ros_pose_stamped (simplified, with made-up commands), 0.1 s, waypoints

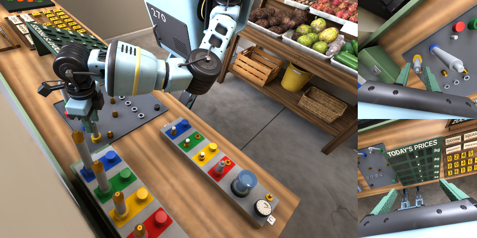R 438 -193 374, 0 0 -100, 0 -100 0, 110. L 610 247 88, 0 0 -100, -72 -69 0, 36. Base. Camera 739 676 575, -53 -43 -73, -72 68 12
right_pose: {position: {x: 0.4384, y: -0.1929, z: 0.3738}, orientation: {x: -1.000, y: 0.000, z: -0.001, w: 0.001}}
right_gripper: {position: 0.1100}
left_pose: {position: {x: 0.6104, y: 0.2471, z: 0.0881}, orientation: {x: -0.920, y: 0.393, z: 0.001, w: 0.002}}
left_gripper: {position: 0.0356}
base: {forward: 0.0000, left: 0.0000, turn_left: 0.000}

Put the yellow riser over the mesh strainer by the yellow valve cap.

right_pose: {position: {x: 0.4383, y: -0.1929, z: 0.3739}, orientation: {x: -1.000, y: 0.000, z: 0.000, w: 0.000}}
left_pose: {position: {x: 0.6104, y: 0.2477, z: 0.0637}, orientation: {x: -0.920, y: 0.393, z: 0.001, w: 0.002}}
base: {forward: -0.0007, left: 0.0002, turn_left: 0.000}
